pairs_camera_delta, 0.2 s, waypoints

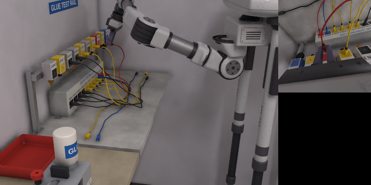R -146 -249 1636, -35 84 40, -20 35 -91, 13. Base. Camera 573, -1 -93 -36

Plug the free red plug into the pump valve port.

position x=-18 y=-3 z=+4 rotation rx=+0.1 ry=+0.8 rz=-0.7 grip=-13 | base forward=+0 left=+0 turn_left=+0.0
